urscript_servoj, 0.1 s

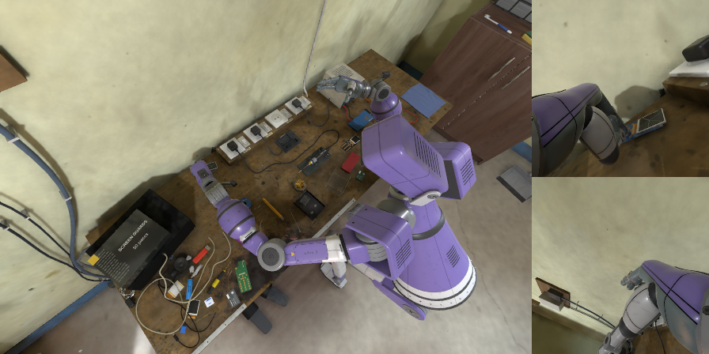R joints 83 39 -9 116 93 -46 78, 571 -89 979, -9 98 17, 99 10 -3, 96, tips 15 -12 123, 21 106 124, 4 106 125, -13 107 122. L joints 92 52 -40 65 70 -25 -9, 778 409 663, 52 -5 -86, -85 8 -52, 0, tips 21 -44 80, 17 -50 125, 6 -44 74, -10 -40 66. Torso joints 137. Camera 265 573 1618, 29 -34 -90, -66 -75 7
servoj([1.4488, 0.6726, -0.1625, 2.0162, 1.6296, -0.8112, 1.3527]) # right
rq_move(0) # right
set_thumb([0.015, -0.012, 0.123]) # right
set_index([0.021, 0.106, 0.124]) # right
set_middle([0.004, 0.106, 0.125]) # right
set_ring([-0.013, 0.107, 0.122]) # right
servoj([1.6118, 0.9002, -0.7045, 1.1311, 1.2226, -0.4309, -0.1575]) # left
rq_move(255) # left
set_thumb([0.021, -0.044, 0.080]) # left
set_index([0.017, -0.050, 0.125]) # left
set_middle([0.006, -0.044, 0.074]) # left
set_ring([-0.010, -0.040, 0.066]) # left
set_torso([0.137])

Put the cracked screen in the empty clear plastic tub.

servoj([1.5619, 0.9723, -0.6924, 1.2313, 1.2157, -0.4643, -0.1018]) # left
set_index([0.017, -0.048, 0.125]) # left
set_ring([-0.010, -0.040, 0.067]) # left
